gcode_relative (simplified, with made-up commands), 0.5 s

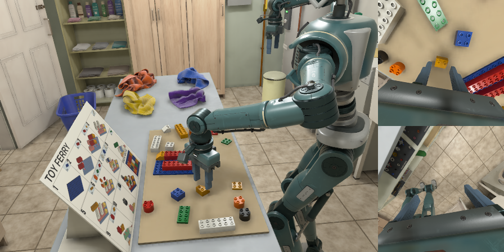R 346 -333 249, 0 0 -100, 0 -100 0, 110. L 271 547 53, 1 -1 -100, 94 -35 1, 45. Base. Camera -108 1189 644, 48 -74 -47, -85 -52 -5

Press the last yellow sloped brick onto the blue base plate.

T2 G91 G1 X0.3 Y2.1 Z-22.7 A0.0 B0.3 C-0.8 S44.5
